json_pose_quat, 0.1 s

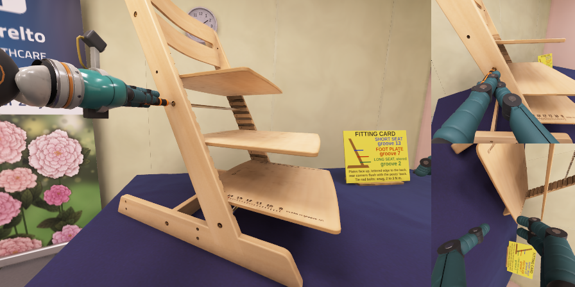R 492 -390 239, 83 25 -50, 47 15 87, 46, tips 0 -32 145, 12 31 147, -12 31 146. L 585 129 398, 89 -46 -3, -46 -88 -10, 0, tips 0 -13 147, 12 -13 157, -12 -41 157. Base. Head 0 9. Camera 200 0 361, 99 0 -15, 0 -100 0
{"right": {"position": [0.492, -0.390, 0.239], "rotation": [0.301, 0.511, 0.698, 0.402], "gripper": 0.046, "thumb": [0.000, -0.032, 0.145], "index": [0.012, 0.031, 0.147], "middle": [-0.012, 0.031, 0.146]}, "left": {"position": [0.585, 0.129, 0.398], "rotation": [0.132, 0.687, -0.202, 0.686], "gripper": 0.000, "thumb": [0.000, -0.013, 0.147], "index": [0.012, -0.013, 0.157], "middle": [-0.012, -0.041, 0.157]}, "base": [0.000, 0.000, 0.000], "head": [-0.002, 0.150]}

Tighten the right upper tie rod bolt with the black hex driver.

{"right": {"middle": [-0.012, 0.031, 0.147]}, "left": {"position": [0.588, 0.128, 0.396], "rotation": [0.121, 0.684, -0.206, 0.689], "thumb": [0.000, -0.059, 0.097], "index": [0.012, -0.008, 0.156], "middle": [-0.012, 0.026, 0.139]}}
